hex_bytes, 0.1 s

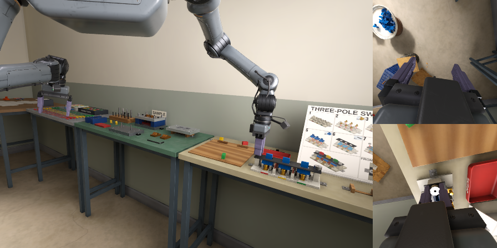R 323 269 784, 0 100 1, 56 -1 83, 23. L -592 156 872, -21 97 10, 90 15 41, 94. Base. Camera 334, 1 21 98, 100 -5 0

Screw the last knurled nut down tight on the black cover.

7F97F98007FD7FCA61FFF800800800800800800000800800800
